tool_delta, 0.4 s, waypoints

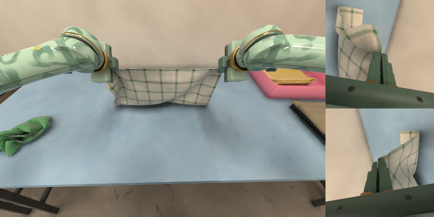R 219 251 458, 1 64 77, 2 77 -64, 2. L -184 251 453, -2 63 77, -1 -77 63, 2. Base. Head 0 45. Camera 494, 0 71 71, 100 0 0

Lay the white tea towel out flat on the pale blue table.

R544639473483500499498 L455363474518501500498
